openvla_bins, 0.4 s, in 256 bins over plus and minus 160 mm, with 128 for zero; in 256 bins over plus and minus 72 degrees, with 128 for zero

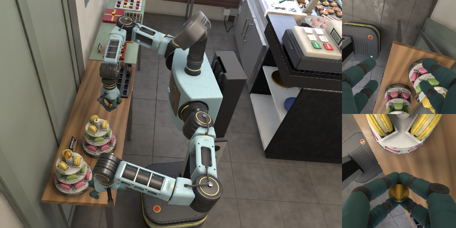R -290 -36 1389, -11 67 73, -91 -36 19, 0, tips 19 -5 130, 19 6 131, -19 6 129, -19 -6 129. L -227 270 1036, -17 51 84, -95 13 -27, 63, tips 19 40 131, 19 -40 131, -19 -40 131, -19 40 131. Base. Camera 1203, 11 -68 -73

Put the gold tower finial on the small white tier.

120 129 98 136 85 81 0 128 128 128 128 128 128 128 128 128 128 128 128 128 128 128 128 128 128 145 128 128 128 128 128 128 128 128 128 128 128 128 128 128 128
